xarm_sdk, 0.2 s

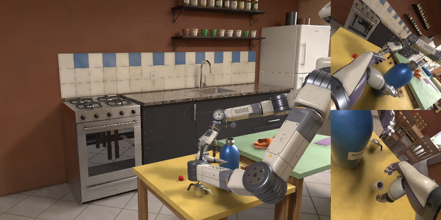R 630 -27 99, 0 0 -100, 10 100 0, 75, tips 15 1 124, 23 91 125, 6 92 125, -10 40 66, -21 39 60. L 499 126 166, -27 -94 -21, -96 27 0, 96, tips 15 12 123, 21 -105 124, 4 -106 125, -13 -107 121, -28 -104 102. Base. Camera -151 1212 641, 64 -74 -20, -76 -65 -1
right.set_servo_cartesian([630.0, -27.4, 99.0, 180.0, 0.1, 174.3])
right.set_gripper_position(667)
right.move_thumb(15.3, 1.4, 124.3)
right.move_index(23.4, 91.5, 125.3)
right.move_middle(6.1, 92.0, 125.1)
right.move_ring(-9.9, 39.9, 65.9)
right.move_little(-21.3, 39.0, 59.6)
left.set_servo_cartesian([498.9, 126.4, 165.7, 178.8, -78.0, -104.6])
left.set_gripper_position(850)
left.move_thumb(15.2, 12.3, 123.0)
left.move_index(21.1, -105.4, 124.2)
left.move_middle(4.1, -106.4, 125.2)
left.move_ring(-12.6, -106.6, 121.3)
left.move_little(-28.1, -104.3, 102.3)
base.move(0.0, 0.0, 0.0)

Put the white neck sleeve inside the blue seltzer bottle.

right.set_servo_cartesian([630.9, -28.6, 83.0, 180.0, 0.1, 174.8])
right.set_gripper_position(572)
right.move_thumb(15.3, 7.4, 124.3)
right.move_index(23.5, 86.5, 125.3)
right.move_middle(6.1, 87.0, 125.1)
right.move_ring(-9.9, 39.9, 65.8)
right.move_little(-21.1, 39.1, 59.7)
left.set_servo_cartesian([496.1, 106.5, 157.6, 181.2, -77.9, -107.0])
left.move_thumb(15.2, 12.4, 123.2)
left.move_index(21.0, -105.6, 124.1)
left.move_middle(4.1, -106.5, 125.2)
left.move_ring(-12.5, -105.9, 121.5)
left.move_little(-27.8, -104.0, 102.2)
base.move(0.0, -0.1, 0.0)
